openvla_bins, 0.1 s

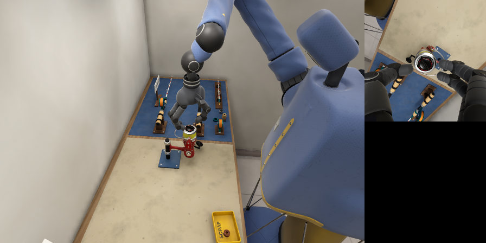R 31 9 903, -1 79 61, -91 24 -33, 52, tips 0 -37 161, 15 38 165, -15 37 165. Camera 781, 0 -79 -61

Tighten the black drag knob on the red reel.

130 118 121 126 110 128 148 128 121 129 128 136 129 128 137 129
